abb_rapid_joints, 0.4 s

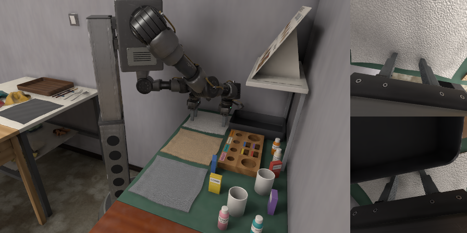R joints 39 -11 -34 41 -52 -73 119, 528 7 16, 0 0 -100, -57 -82 0, 49. L joints -3 -3 -16 100 -26 -99 6, 366 116 16, 1 0 -100, -58 -82 0, 50. Torso joints 861. Base. Camera -18 -1111 668, 19 87 -45, 98 -20 1
T_ROB_R: MoveAbsJ [39.4,-10.7,-34.0,40.6,-51.9,-72.6,118.5], vmax, fine, tool0;
T_ROB_R: g_MoveTo 49.4;
T_ROB_L: MoveAbsJ [-2.5,-3.4,-15.6,99.8,-26.2,-98.9,6.3], vmax, fine, tool0;
T_ROB_L: g_MoveTo 49.5;
Set_torso [861.4];
Set_base [0.0,0.0,0.0];

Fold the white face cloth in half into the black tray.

T_ROB_R: MoveAbsJ [39.5,-10.6,-34.1,39.9,-51.4,-71.7,117.9], vmax, fine, tool0;
T_ROB_R: g_MoveTo 45.2;
T_ROB_L: MoveAbsJ [-2.4,-3.2,-15.7,99.3,-26.2,-98.4,6.3], vmax, fine, tool0;
T_ROB_L: g_MoveTo 44.4;
Set_base [0.2,0.0,0.0];
